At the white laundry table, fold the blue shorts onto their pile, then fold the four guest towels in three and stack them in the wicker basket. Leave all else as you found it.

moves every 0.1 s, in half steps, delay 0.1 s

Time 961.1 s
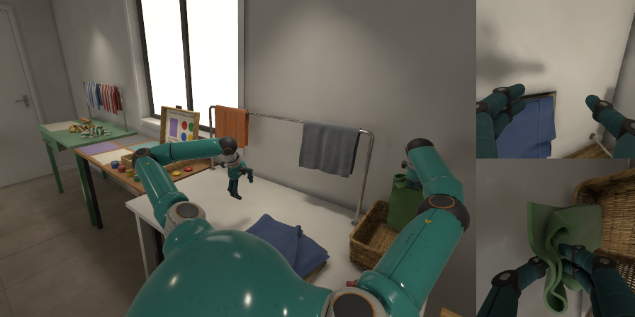C521 R666612469544574551451567444003t500490646i512510647m488511648e613583371 L507629492528591532559458568080t500549645i512452646m488452646e418587464

R492534491
R486528483498500501500
R482526476
R477526473e521488460
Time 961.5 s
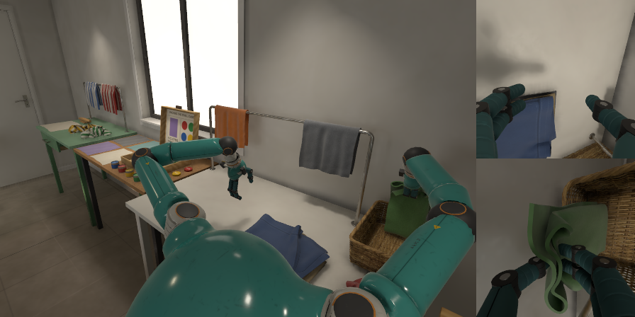C521 R664619467543575550451566443003t500490646i512510647m488511648e617585367 L507629492528591532559458568080t500549645i512452646m488452646e418587464

R477526473500500503500
R478526474498500504500
R479530476497500503500
R480530477497500503500i500473485
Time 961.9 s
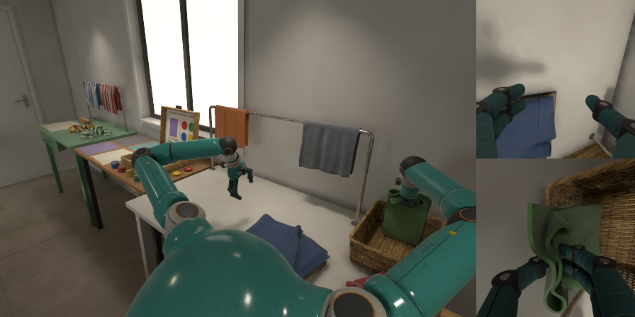C521 R659625461542576549450565443003t500490646i512510647m488511648e621583359 L507629492528591532559458568080t500549645i512452646m488452646e417586464

R480530477497500503500
R480530477497500503500
R479530479497500503500
R482530479497500503500
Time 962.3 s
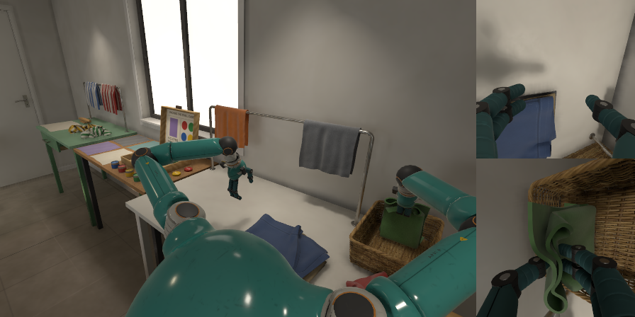C521 R654632456541577548449563442003t500490646i512510647m488511648e623584353 L507629492528591532559458568080t500549645i512452646m488452646e417586464

R482528479497500503500
R483528477495500504500
R482528479495500504500
R483528480495500504500
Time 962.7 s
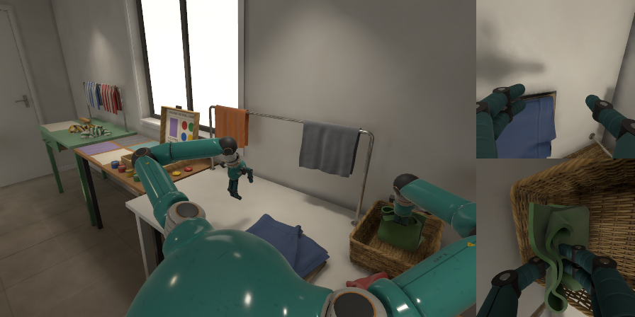C521 R650639451540580546448561440003t500490646i512510647m488511648e625585350 L507629492528591532559458568080t500549645i512452646m488452646e417586464

R483528480495500504500
R483528480495500504500
R484526482495500504500e502498487
R486526483495500504500
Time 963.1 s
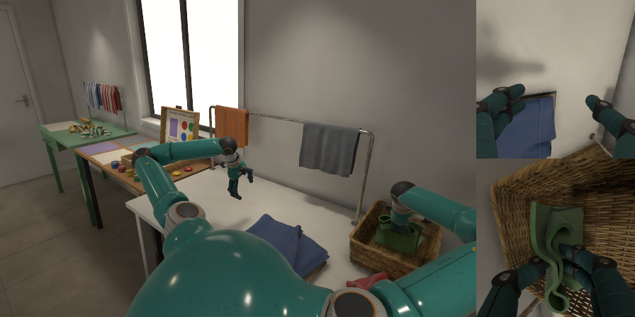C521 R647645446538582543446557438003t500490646i512510647m488511648e626587347 L507629492528591532559458568080t500549645i512452646m488452646e417586464

R484524485495500504500
R486524483495500504500
R487522485495500504500
R488520486
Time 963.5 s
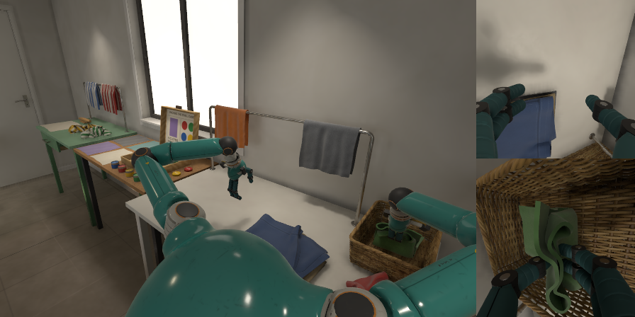C521 R643650443536584541445554437003t500490645i512510647m488511648e627587345 L507629492528591532559458568080t500549645i512452646m488452646e417586464

R493512492497500503500
hold
hold
hold
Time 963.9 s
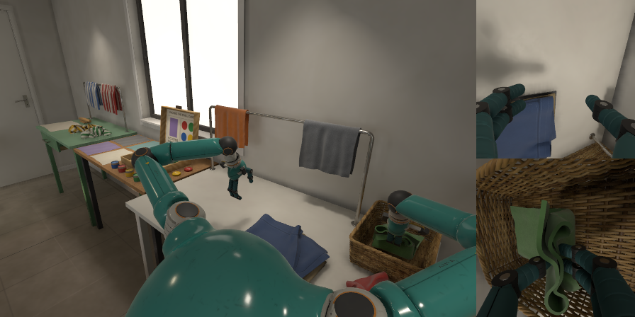C521 R642652441534585539444552436003t500490645i512510647m488511648e627588345 L507629492528591532559458568080t500549645i512452646m488452646e417586464

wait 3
R495508494498500501500
R488516486497500503500
R487522482494500505500
R487522482494498505500
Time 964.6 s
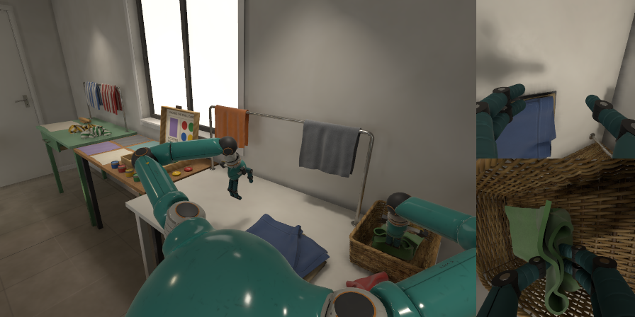C521 R640655439533586538443550435003t500490645i512510647m488511648e628588344 L507629492528591532559458568080t500549645i512452646m488452646e417586464

R484524482492498507500t500533479
R483526480492500507500
R483526480492500507500
R484524482492500507500
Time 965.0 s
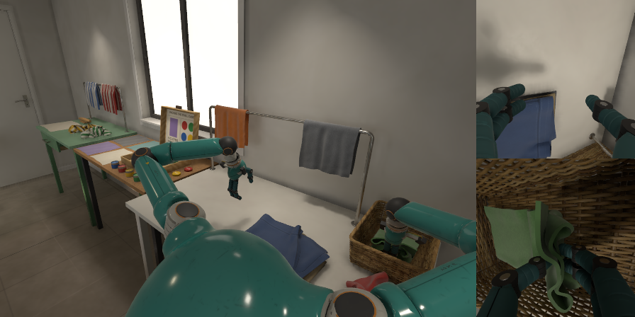C521 R637660435529590534442544432003t500491645i512510647m488512648e628590343 L507629492528591532559458568080t500549645i512452646m488452646e417586464

R486522483492500507500
R488520486492500507500
R493512492
hold
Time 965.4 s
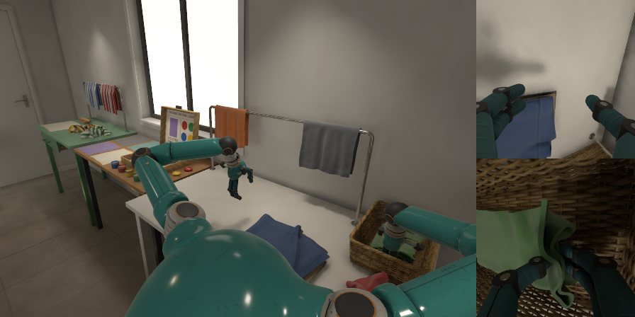C521 R634665432525592529440538430003t500491645i512511648m488512648e629591343 L507629492528591532559458568080t500549645i512452646m488452646e417586464

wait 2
Rt500530481i500474486m500473485
Rt500517490i500486492m500484491
Rt500498498i500501497m500499497
Rt500490501i500507499m500506499
Rt500489501i500506499m500506499
Rt500490501i500505500m500506499
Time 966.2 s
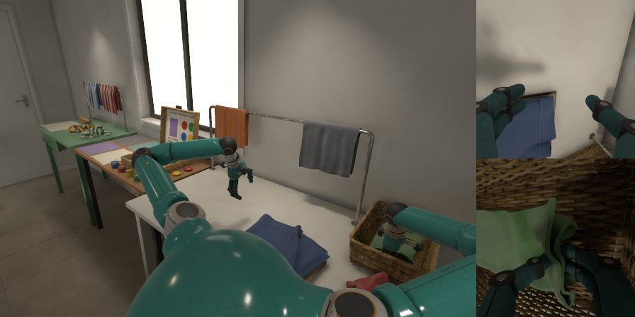C521 R634665431525593529440538430009t500488644i512514646m488514647e629591343 L507629492528591532559458568080t500549645i512452646m488452646e417586464

Rt500495500m500503499
Rt500499500i500501500m500501500
R500498500498500501500t500503500i500498500m500498500
R499494498495500504500t500510497i500493498m500493498e497492505
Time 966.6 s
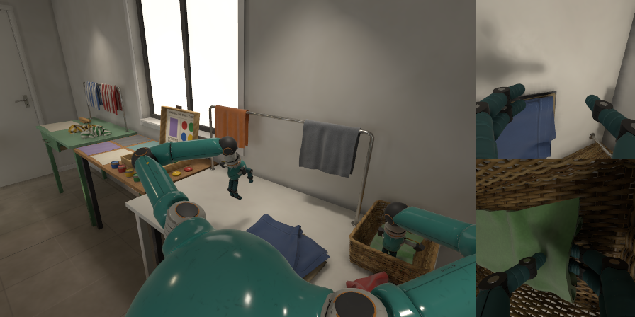C521 R634665431525593529440538430023t500479645i512519646m488519646e629591343 L507629492528591532559458568080t500549645i512452646m488452646e417586464

R499490498494502505500t500516494i500488496m500488496e495488507
R499488498494502505500t500515494i500488496m500488496
R497486497492500507500t500507498i500494499m500494499
R497484497492500507500t500503499i500498500m500498500
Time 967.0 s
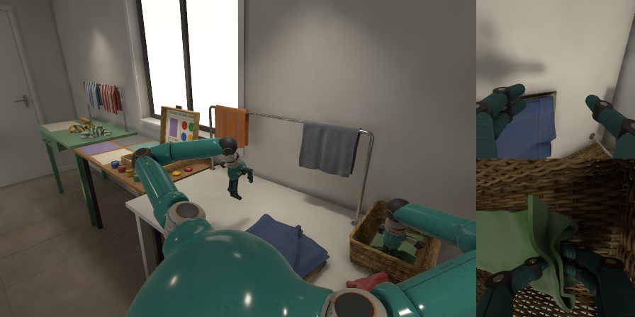C521 R633663431522594525438533429007t500488643i512512644m488512644e628589344 L507629492528591532559458568080t500549645i512452646m488452646e418587464

R496484495492500507500t500501500i500499500m500499500
R496484495492500507500t500501500i500499500m500500501
R495482494492500507500t500500501i500500501
R495480494492500507500t500499501i500501501m500500501
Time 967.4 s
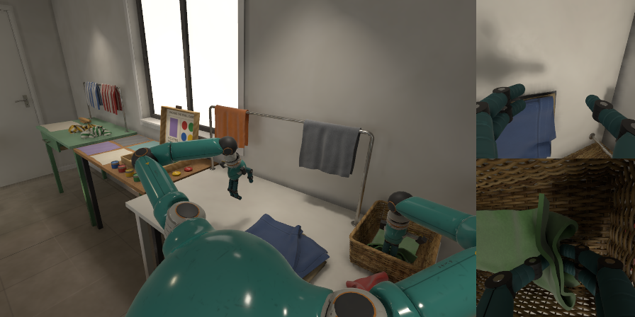C521 R633659430517597520437526427009t500486644i512513645m488513645e627588345 L507629492528591532559458568080t500549645i512452646m488452646e417587464

R493476495492500507500
R493472495494500505500i500499500
R495468494
R496468493497500503500
